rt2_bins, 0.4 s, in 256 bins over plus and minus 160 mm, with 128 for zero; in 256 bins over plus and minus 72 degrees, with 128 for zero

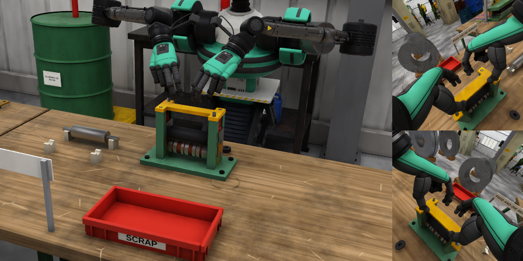R 539 -39 219, -1 29 -96, 95 29 7, 46, tips 15 16 124, 24 77 126, 6 77 126, -10 40 66, -21 39 59. L 541 38 218, -3 -27 -96, -96 29 -5, 46, tips 15 -17 124, 24 -77 126, 6 -77 126, -10 -40 66, -21 -39 59. Base. Camera 1677 408 637, -87 -30 -40, -34 94 3

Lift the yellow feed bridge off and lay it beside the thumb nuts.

0 131 129 123 128 128 127 133 128 128 128 128 128 128 128 128 128 128 128 128 128 128 128 131 127 123 128 128 128 134 128 128 128 128 128 128 128 128 128 128 128 128 128 128 128 128 128 128
